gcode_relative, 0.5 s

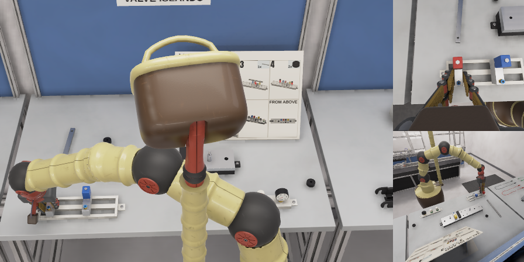R 425 581 42, 39 -2 -92, -5 -100 0, 22. Base. Camera -616 262 1386, 69 -8 -72, -10 -99 1

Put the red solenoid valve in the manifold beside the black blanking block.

G91 G1 X0.1 Y-1.1 Z19.1 A0.0 B0.0 C0.0 S13.7
